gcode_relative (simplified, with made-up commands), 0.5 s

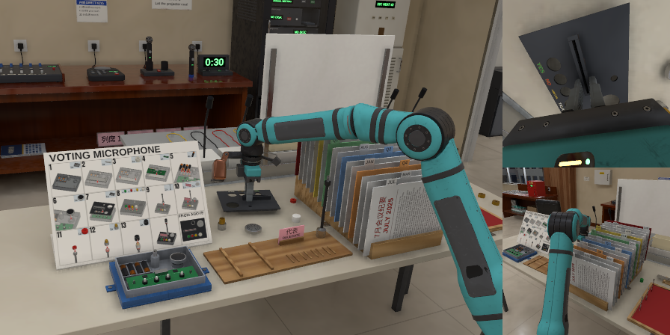R 633 626 34, 0 0 -100, -99 -12 0, 13. Base. Camera -878 801 737, 92 -11 -37, -9 -99 7

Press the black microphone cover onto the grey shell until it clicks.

G91 G1 X-102.8 Y-11.2 Z54.2 A0.0 B0.0 C-27.1 S7.5
